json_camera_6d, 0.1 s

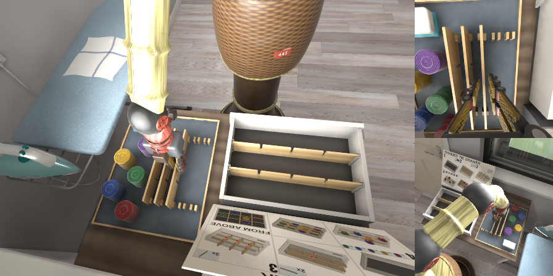R -96 84 729, 10 48 87, 98 11 -17, 22. Camera 728, -11 -47 -87
{"arm": {"position": [-0.096, 0.084, 0.729], "rotation": [0.176, -0.873, 0.454, 0.979, 0.107, -0.174], "gripper": 0.022}}

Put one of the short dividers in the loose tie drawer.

{"arm": {"position": [-0.096, 0.084, 0.729], "rotation": [0.176, -0.874, 0.453, 0.979, 0.105, -0.177], "gripper": 0.001}}
